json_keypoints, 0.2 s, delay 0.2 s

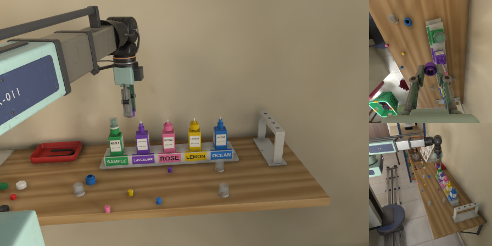R 666 -203 204, 0 0 -100, 99 -16 0, 28. Camera -198 -315 530, 91 -5 -40, -7 -100 -3
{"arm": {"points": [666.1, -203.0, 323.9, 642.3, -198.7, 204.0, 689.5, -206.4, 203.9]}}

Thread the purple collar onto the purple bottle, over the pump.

{"arm": {"points": [693.5, -222.5, 313.6, 686.4, -230.2, 193.6, 701.0, -216.1, 193.6]}}
